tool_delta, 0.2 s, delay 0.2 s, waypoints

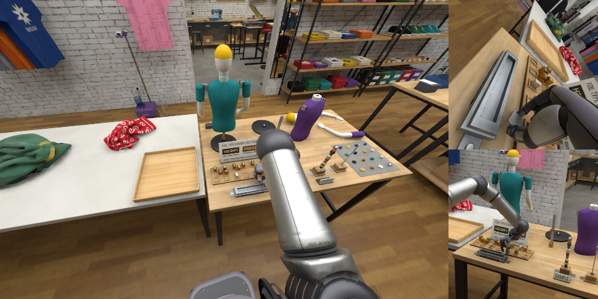R 176 634 417, 0 100 0, -98 0 18, 6, tips 13 25 104, 13 52 106, 6 37 56, -8 34 51. Camera 663, 0 72 70, 100 0 0

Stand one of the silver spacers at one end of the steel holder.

R481435500500500466494t502518494i503481493m500501497r500501497
